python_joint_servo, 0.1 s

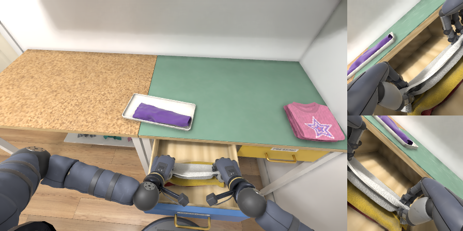R joints -9 42 -43 122 -17 -49 57, 376 -143 732, 22 9 -97, 95 21 23, 5, tips 16 33 124, 21 54 126, 5 53 126, -13 47 122, -28 49 109. L joints 42 33 -106 118 -19 -77 98, 368 40 733, 22 -9 -97, -95 20 -23, 5, tips 16 -29 125, 19 -49 125, 5 -49 126, -12 -47 122, -28 -49 110. Torso joints 696. Base. Head 5 52. Camera 125 6 1400, 61 5 -79, 9 -100 0
right.servo_j([-0.157, 0.729, -0.759, 2.133, -0.301, -0.848, 0.999])
right.gripper.move(0.005)
right.move_thumb(0.016, 0.033, 0.124)
right.move_index(0.021, 0.054, 0.126)
right.move_middle(0.005, 0.053, 0.126)
right.move_ring(-0.013, 0.047, 0.122)
right.move_little(-0.028, 0.049, 0.109)
left.servo_j([0.736, 0.581, -1.848, 2.063, -0.326, -1.349, 1.719])
left.gripper.move(0.005)
left.move_thumb(0.016, -0.029, 0.125)
left.move_index(0.019, -0.049, 0.125)
left.move_middle(0.005, -0.049, 0.126)
left.move_ring(-0.012, -0.047, 0.122)
left.move_little(-0.028, -0.049, 0.110)
torso.move(0.696)
base.move(0.000, 0.000, 0.000)
head.move(0.086, 0.906)

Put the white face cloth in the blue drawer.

right.servo_j([-0.178, 0.729, -0.761, 2.125, -0.315, -0.844, 1.004])
right.gripper.move(0.000)
right.move_thumb(0.017, 0.055, 0.117)
right.move_index(0.020, 0.040, 0.120)
right.move_middle(0.005, 0.045, 0.122)
right.move_ring(-0.012, 0.047, 0.122)
left.servo_j([0.714, 0.581, -1.855, 2.054, -0.336, -1.347, 1.723])
left.gripper.move(0.000)
left.move_thumb(0.017, -0.054, 0.117)
left.move_index(0.019, -0.037, 0.120)
left.move_middle(0.005, -0.042, 0.122)
